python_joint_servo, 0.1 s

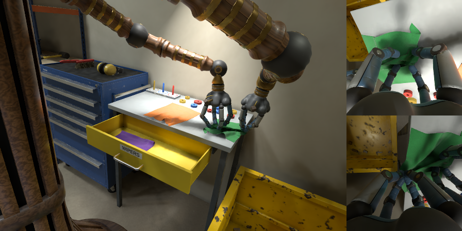R joints 40 65 -94 64 77 -74 -36, 782 -280 897, -4 14 -99, 48 87 10, 0, tips 0 -10 179, 8 0 180, 0 10 180, -12 3 178. L joints 2 61 -88 59 68 -68 18, 719 -158 882, 1 -17 -99, -76 64 -12, 52, tips 0 41 177, 30 0 179, 0 -31 179, -35 -2 179. Torso joints 508. Base. Camera -140 -637 1342, 67 62 -41, 70 -71 8
right.servo_j([0.691, 1.134, -1.634, 1.110, 1.347, -1.300, -0.626])
right.gripper.move(0.000)
right.move_thumb(0.000, -0.010, 0.179)
right.move_index(0.008, 0.000, 0.180)
right.move_middle(0.000, 0.010, 0.180)
right.move_ring(-0.012, 0.003, 0.178)
left.servo_j([0.041, 1.070, -1.536, 1.035, 1.192, -1.194, 0.311])
left.gripper.move(0.052)
left.move_thumb(0.000, 0.041, 0.177)
left.move_index(0.030, 0.000, 0.179)
left.move_middle(0.000, -0.031, 0.179)
left.move_ring(-0.035, -0.002, 0.179)
torso.move(0.508)
base.move(0.000, 0.000, 0.000)

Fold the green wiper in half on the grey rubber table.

right.servo_j([0.690, 1.134, -1.634, 1.108, 1.347, -1.301, -0.627])
right.move_thumb(0.000, 0.017, 0.161)
right.move_index(-0.030, 0.000, 0.149)
right.move_middle(0.000, -0.029, 0.149)
right.move_ring(0.021, 0.000, 0.153)
left.servo_j([0.051, 1.062, -1.539, 1.041, 1.189, -1.188, 0.306])
left.move_thumb(0.000, 0.045, 0.179)
left.move_index(0.025, 0.000, 0.179)
left.move_middle(0.000, -0.027, 0.179)
left.move_ring(-0.030, 0.000, 0.179)
base.move(0.000, 0.000, 0.001)
